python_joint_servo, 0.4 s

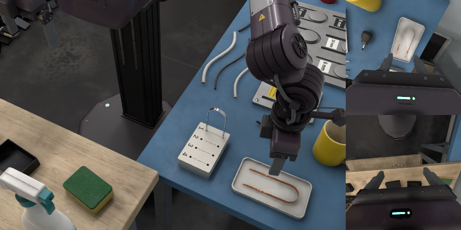R joints 161 1 -122 103 -38 63 -159, 372 51 1088, 0 0 -100, 0 100 0, 110. L joints -7 131 -28 83 -59 43 13, 345 647 969, -1 3 -100, 97 26 0, 58. Torso joints 635. Camera 805 640 1597, -57 -29 -77, -46 89 0
right.servo_j([2.815, 0.024, -2.134, 1.797, -0.667, 1.092, -2.772])
right.gripper.move(0.110)
left.servo_j([-0.115, 2.294, -0.493, 1.448, -1.030, 0.755, 0.220])
left.gripper.move(0.058)
torso.move(0.635)

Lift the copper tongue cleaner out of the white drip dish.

right.servo_j([2.816, 0.026, -2.134, 1.799, -0.667, 1.093, -2.772])
left.servo_j([-0.292, 2.219, -0.509, 1.286, -0.871, 0.778, -0.025])
